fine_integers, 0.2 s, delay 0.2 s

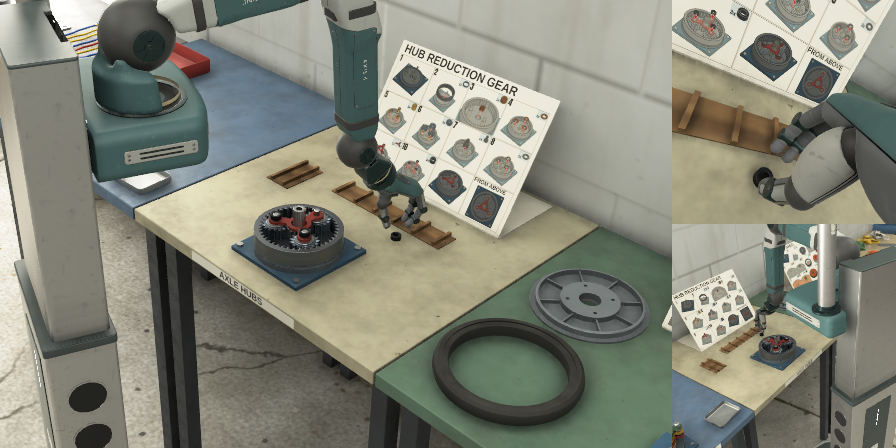R 573 70 43, 1 13 -99, 100 -8 -1, 28, tips 15 25 124, 23 68 126, 6 68 126. Base. Camera -263 -1368 1084, 37 76 -54, 91 -42 3
57281,6955,4302,-22403,-20619,-1424,2813,1450,2520,12429,2346,6840,12565,592,6826,12556,0,0,0

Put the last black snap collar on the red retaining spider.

57361,6898,4191,-22434,-20640,-1468,2809,1470,2526,12432,2341,6834,12567,591,6819,12560,0,0,0
